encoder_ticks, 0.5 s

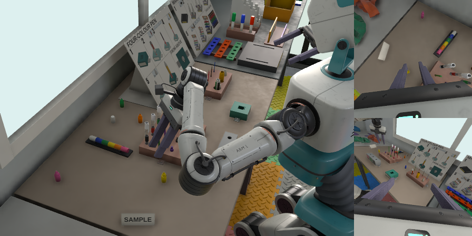R joints 15 51 19 115 -71 83 -42, 440 -246 183, 39 83 -40, 92 -39 10, 128. L joints 126 93 -106 131 -104 115 106, 317 491 117, 12 43 -90, 97 -26 0, 40. Torso joints 200. Base. Camera -415 1012 930, 61 -50 -61, -61 -79 4
2216,2630,2262,3352,1240,2994,1570,128,3486,3108,839,3543,861,3361,3253,40,200,0,0,2048

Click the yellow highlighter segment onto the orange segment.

2218,2632,2261,3351,1241,2994,1572,128,3337,3154,897,3590,846,3349,3405,40,199,0,0,2048
